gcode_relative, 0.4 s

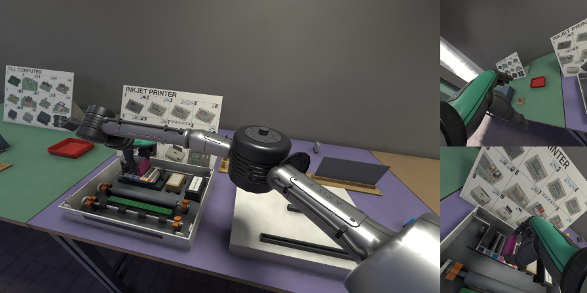R 629 65 88, 3 1 -100, 85 -53 2, 30, tips 14 15 125, 15 74 125, 6 45 62, -10 43 56, -22 42 51. L 531 395 375, 34 1 -94, -94 -1 -34, 96, tips 15 12 123, 21 -106 124, 4 -106 125, -13 -107 122, -28 -104 102. Base. Camera 169 -30 439, 77 -30 -56, -32 -94 6

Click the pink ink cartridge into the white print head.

T1 G91 G1 X-0.2 Y-0.6 Z-9.4 A0.2 B0.4 C0.0 S13.8
T1 M100 (thumb) 4.2 19.7 -8.8
T1 M100 (index) 3.3 -18.1 -10.2
T1 M100 (middle) 0.0 -1.0 1.1
T1 M100 (little) -0.3 0.0 1.1
